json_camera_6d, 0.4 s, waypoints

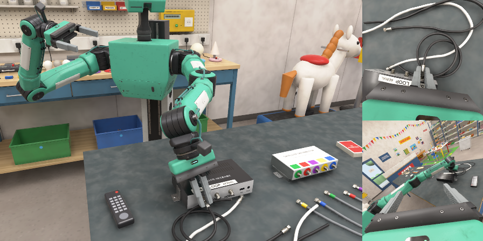R -333 -277 921, 94 30 -18, -34 63 -70, 110. L 60 202 673, 32 95 7, -92 33 -24, 11. Camera 492, 1 -92 -40
{"right": {"position": [-0.333, -0.277, 0.921], "rotation": [0.093, -0.714, -0.694, -0.341, 0.632, -0.696], "gripper": 0.110}, "left": {"position": [0.060, 0.202, 0.673], "rotation": [0.247, -0.015, -0.969, -0.915, 0.325, -0.238], "gripper": 0.011}}

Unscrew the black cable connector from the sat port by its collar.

{"right": {"position": [-0.333, -0.277, 0.921], "rotation": [0.093, -0.714, -0.694, -0.342, 0.631, -0.696], "gripper": 0.110}, "left": {"position": [0.060, 0.202, 0.671], "rotation": [0.216, -0.029, -0.976, -0.901, 0.379, -0.210], "gripper": 0.008}}
